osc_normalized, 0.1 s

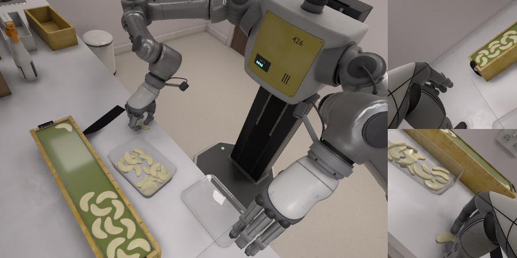R 561 -144 3, 1 0 -100, 99 15 0, 4, tips 17 36 122, 18 66 123, 7 47 71, -11 45 63. L 595 318 208, 0 0 -100, -100 0 0, 104, tips 9 10 133, 25 -112 135, 7 -113 135, -11 -113 131. Camera 856 344 632, -51 -45 -74, -76 63 14

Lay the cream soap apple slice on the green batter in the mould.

[0.001, 0.000, 0.011, 0.000, 0.000, 0.000, 1.00, 0.000, 0.000, 0.000, 0.000, 0.000, 0.000, 0.000, 0.000, 0.000, 0.000, 0.000, 0.000, 0.000, 0.000, 0.000, 0.000, 0.000, 0.000, -1.00, 0.000, 0.000, 0.000, 0.000, 0.000, 0.000, 0.000, 0.000, 0.000, 0.000, 0.000, 0.000]
